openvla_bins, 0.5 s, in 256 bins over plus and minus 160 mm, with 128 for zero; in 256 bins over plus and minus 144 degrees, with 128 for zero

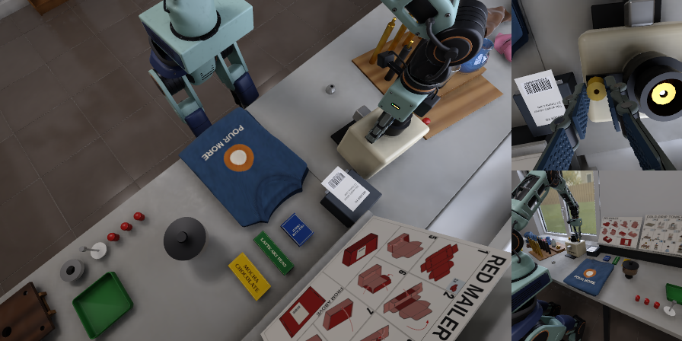R 308 -100 629, 4 36 93, 71 -67 22, 22. Base. Camera 759, -4 -36 -93

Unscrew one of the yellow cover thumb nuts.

128 129 128 126 109 79 19 128 128 128
